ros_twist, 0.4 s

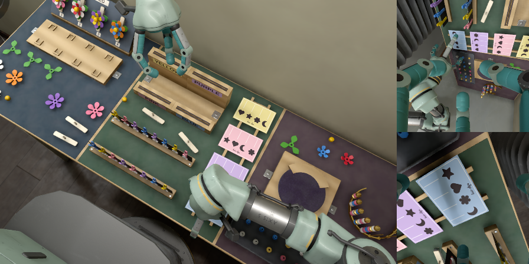R 345 -126 67, 0 -1 -100, -54 84 -1, 135, tips 0 -76 146, 66 38 147, -65 38 147. L 515 85 324, -34 -39 -86, 79 37 -48, 46, tips 0 32 146, 27 -16 146, -27 -15 146. Base. Camera 224 -139 897, 32 16 -93, 51 -86 3

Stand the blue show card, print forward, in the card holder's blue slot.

right_twist: {linear: {x: 0.000, y: 0.000, z: 0.000}, angular: {x: 0.00, y: 0.00, z: 0.00}}
right_gripper: {position: 0.136}
right_thumb: {thumb_x: 0.000, thumb_y: 0.000, thumb_z: 0.000}
right_index: {index_x: 0.000, index_y: 0.000, index_z: 0.000}
right_middle: {middle_x: 0.000, middle_y: 0.000, middle_z: 0.000}
left_twist: {linear: {x: -0.014, y: -0.063, z: -0.051}, angular: {x: 0.04, y: 0.20, z: 0.68}}
left_gripper: {position: 0.046}
left_thumb: {thumb_x: 0.000, thumb_y: 0.000, thumb_z: 0.000}
left_index: {index_x: 0.000, index_y: 0.000, index_z: 0.000}
left_middle: {middle_x: 0.000, middle_y: 0.000, middle_z: 0.000}
cmd_vel: {linear: {x: 0.000, y: 0.000}, angular: {z: 0.000}}
